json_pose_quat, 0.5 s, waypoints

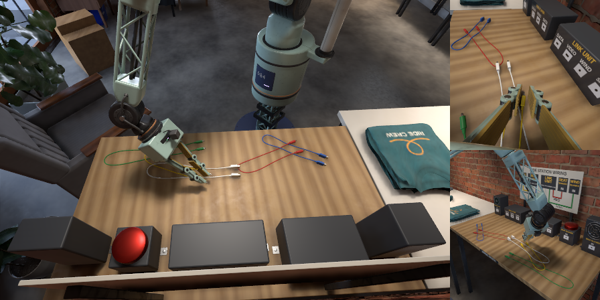R 781 225 53, -26 58 -77, 91 41 0, 19. Camera 983 574 770, -40 -42 -82, -71 70 -1
{"arm": {"position": [0.781, 0.225, 0.053], "rotation": [0.285, -0.513, -0.789, -0.184], "gripper": 0.019}}

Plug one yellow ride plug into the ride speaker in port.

{"arm": {"position": [0.786, 0.213, 0.031], "rotation": [0.282, -0.513, -0.789, -0.185]}}
